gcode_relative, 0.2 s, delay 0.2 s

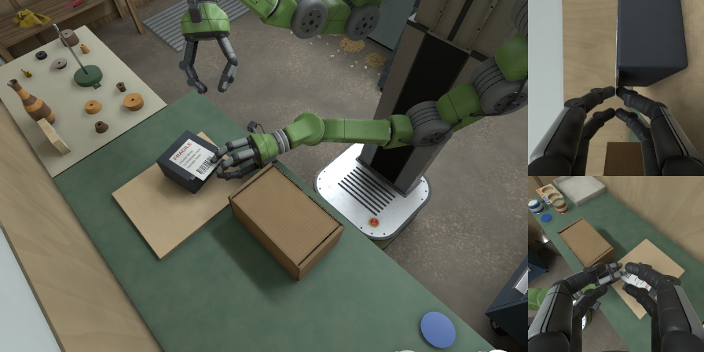R 594 -195 1141, 42 52 -75, 77 -63 0, 26, tips 18 -21 147, 18 21 147, -18 21 147, -18 -21 147. L 652 -148 946, 96 -29 -1, -1 0 -100, 0, tips 18 6 147, 18 -8 148, -18 -8 147, -18 7 147. Base. Camera 828 266 1610, -31 -41 -86, -75 66 -5

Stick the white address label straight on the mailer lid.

T2 G91 G1 X1.8 Y-3.6 Z18.6 A4.3 B1.0 C0.0 S0.0
T2 M100 (thumb) 0.0 -8.1 -4.2
T2 M100 (index) 0.0 10.3 -6.7
T2 M100 (middle) 0.0 10.6 -5.9
T2 M100 (ring) 0.0 -10.0 -6.9
